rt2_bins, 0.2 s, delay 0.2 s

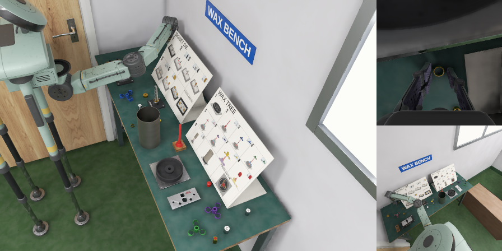R 872 192 24, 10 -2 -100, -17 -99 1, 36. Base. Camera 288 -1300 1163, 30 62 -73, 92 -38 5

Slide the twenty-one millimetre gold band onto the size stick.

0 128 128 128 128 128 128 255 128 128 128
